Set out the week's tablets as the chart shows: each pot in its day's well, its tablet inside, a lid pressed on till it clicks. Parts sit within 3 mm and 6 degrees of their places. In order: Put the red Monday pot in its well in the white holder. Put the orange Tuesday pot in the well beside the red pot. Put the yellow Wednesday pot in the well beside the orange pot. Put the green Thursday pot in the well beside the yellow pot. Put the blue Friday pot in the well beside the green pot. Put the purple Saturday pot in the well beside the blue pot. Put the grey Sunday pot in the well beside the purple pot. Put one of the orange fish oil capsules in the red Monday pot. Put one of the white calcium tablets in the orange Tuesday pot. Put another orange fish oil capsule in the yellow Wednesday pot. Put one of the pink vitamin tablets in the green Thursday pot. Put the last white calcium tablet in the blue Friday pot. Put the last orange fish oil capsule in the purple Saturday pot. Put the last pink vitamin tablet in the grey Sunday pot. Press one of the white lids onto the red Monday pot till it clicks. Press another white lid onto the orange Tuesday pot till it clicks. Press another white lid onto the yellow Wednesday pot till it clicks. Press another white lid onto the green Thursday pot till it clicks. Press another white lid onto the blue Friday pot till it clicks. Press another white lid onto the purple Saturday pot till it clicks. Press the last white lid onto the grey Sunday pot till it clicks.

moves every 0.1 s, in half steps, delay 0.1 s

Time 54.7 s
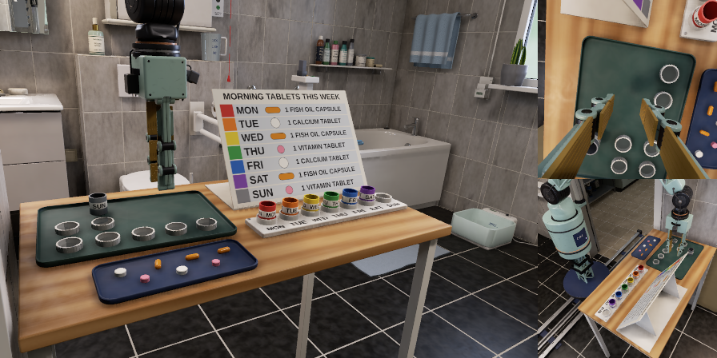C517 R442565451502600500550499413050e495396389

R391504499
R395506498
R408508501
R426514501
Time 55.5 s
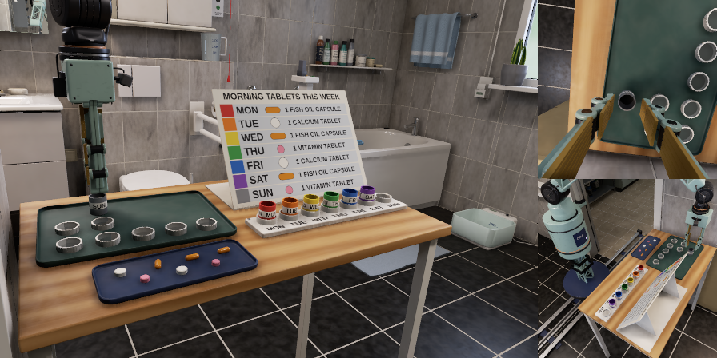C517 R413569451501600500550499413050e479410388

hold
hold
R500516500
R500528500
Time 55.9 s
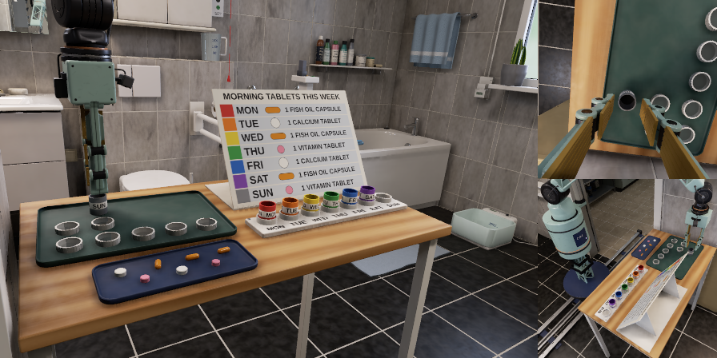C517 R413570451500600500550500414050e479410388

R500534500
R500528500
R500520500
R498514501
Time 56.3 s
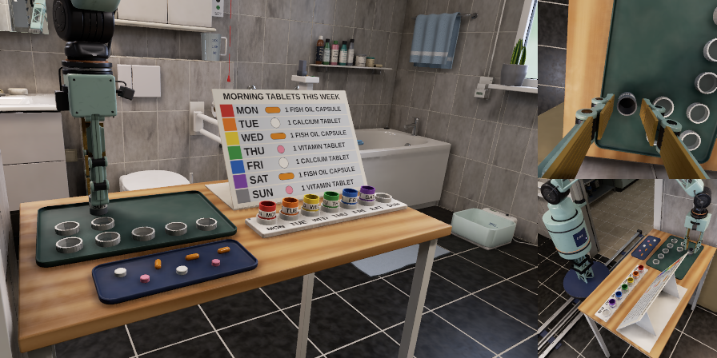C517 R413576451500600500550500414050e478414389

R500506500
R500504500
R500502500500500500476
hold
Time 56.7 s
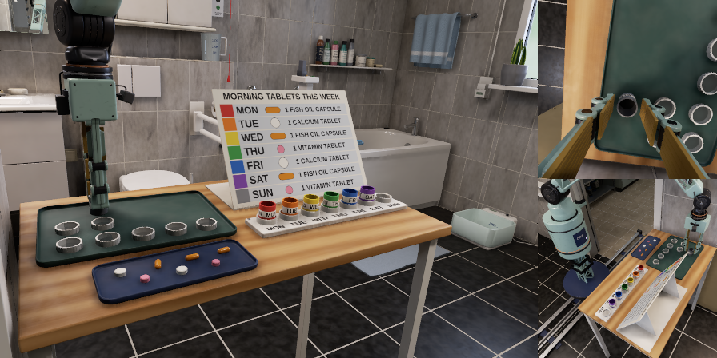C517 R413577451500600500550500414050e477414390

hold
hold
hold
hold
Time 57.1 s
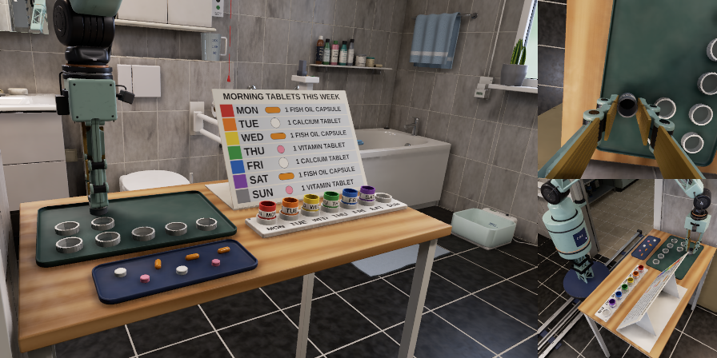C517 R413577451500600500550500414035e477414390

R500498500
R500480500
R503460500
R520434502
R541424505
